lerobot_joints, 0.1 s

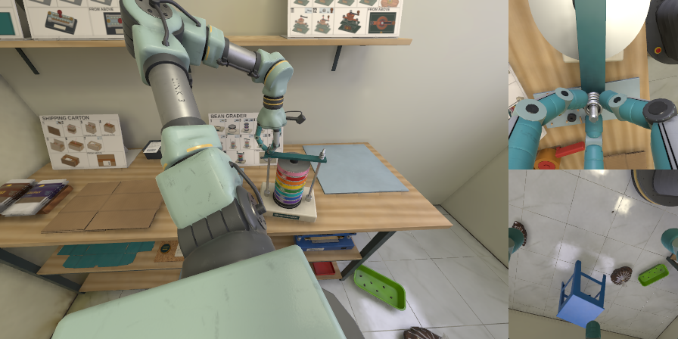R joints -46 85 76 115 -155 164 63, 281 -517 321, 0 0 -100, 42 91 0, 140, tips 0 -79 146, 67 39 146, -68 39 147. L joints 23 128 -39 113 -83 81 -114, 244 557 307, 0 0 -100, 5 -100 0, 14, tips 0 15 146, 13 -7 146, -13 -7 146. Torso joints 403. Base. Head 74 41. Camera 46 81 647, 21 73 -66, 96 -28 0
{"right_j1.pos": -46.2, "right_j2.pos": 85.0, "right_j3.pos": 76.1, "right_j4.pos": 114.7, "right_j5.pos": -154.9, "right_j6.pos": 164.3, "right_j7.pos": 62.8, "right_grip.pos": 98, "right_thumb_x.pos": 0.0, "right_thumb_y.pos": -78.5, "right_thumb_z.pos": 146.3, "right_index_x.pos": 67.0, "right_index_y.pos": 38.6, "right_index_z.pos": 146.3, "right_middle_x.pos": -67.5, "right_middle_y.pos": 38.7, "right_middle_z.pos": 146.5, "left_j1.pos": 22.8, "left_j2.pos": 128.2, "left_j3.pos": -39.1, "left_j4.pos": 112.7, "left_j5.pos": -83.1, "left_j6.pos": 81.4, "left_j7.pos": -114.1, "left_grip.pos": 10, "left_thumb_x.pos": 0.0, "left_thumb_y.pos": 15.2, "left_thumb_z.pos": 146.2, "left_index_x.pos": 13.4, "left_index_y.pos": -6.8, "left_index_z.pos": 146.3, "left_middle_x.pos": -13.3, "left_middle_y.pos": -6.8, "left_middle_z.pos": 145.9, "t1.pos": 403.5, "forward.pos": 0.0, "left.pos": 0.0, "turn_left.pos": 0.0, "pan.pos": 73.7, "tilt.pos": 40.9}

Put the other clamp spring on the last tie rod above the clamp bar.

{"right_j1.pos": -46.2, "right_j2.pos": 85.0, "right_j3.pos": 76.1, "right_j4.pos": 114.7, "right_j5.pos": -154.9, "right_j6.pos": 164.3, "right_j7.pos": 62.8, "right_grip.pos": 98, "right_thumb_x.pos": 0.0, "right_thumb_y.pos": -78.6, "right_thumb_z.pos": 146.9, "right_index_x.pos": 67.1, "right_index_y.pos": 38.7, "right_index_z.pos": 146.2, "right_middle_x.pos": -67.6, "right_middle_y.pos": 38.7, "right_middle_z.pos": 146.9, "left_j1.pos": 22.8, "left_j2.pos": 127.9, "left_j3.pos": -39.4, "left_j4.pos": 112.8, "left_j5.pos": -83.3, "left_j6.pos": 80.9, "left_j7.pos": -113.8, "left_grip.pos": 0, "left_thumb_x.pos": 0.0, "left_thumb_y.pos": 9.8, "left_thumb_z.pos": 143.9, "left_index_x.pos": 6.7, "left_index_y.pos": -2.1, "left_index_z.pos": 142.9, "left_middle_x.pos": -7.2, "left_middle_y.pos": -4.1, "left_middle_z.pos": 143.1, "t1.pos": 403.5, "forward.pos": 0.0, "left.pos": 0.0, "turn_left.pos": 0.0, "pan.pos": 73.5, "tilt.pos": 40.9}
